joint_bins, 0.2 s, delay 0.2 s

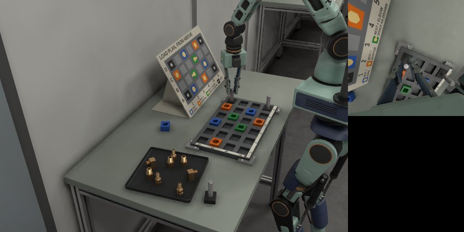R joints -39 30 -24 124 23 31 34, 403 118 78, 0 -1 -100, -59 -81 1, 22. Torso joints 433. Base. Camera -430 1372 871, 59 -62 -53, -74 -67 -4

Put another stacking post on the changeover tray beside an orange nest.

128 113 119 119 113 151 129 40 128 128 128 128
